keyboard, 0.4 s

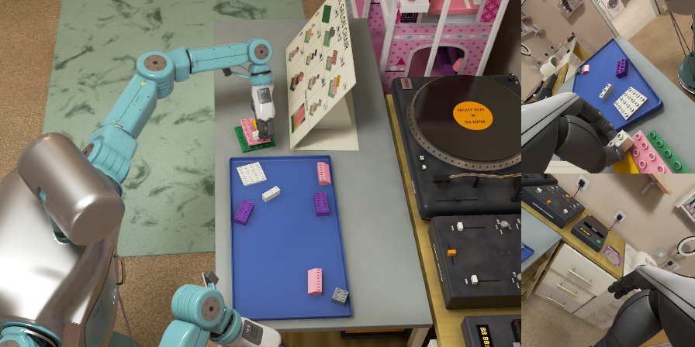R 20 1251 560, 0 100 0, 98 0 -18, 96, tips 15 -12 123, 21 106 124, 4 106 125. L 28 1434 1303, 0 100 0, -28 0 96, 9, tips 17 -34 124, 21 -59 125, 4 -58 124. Base. Camera 1500, 1 78 63, 100 -2 0

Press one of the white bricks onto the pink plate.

L> d2 f2 s3 k4 e5 j1 x9 thumb -1 2 1
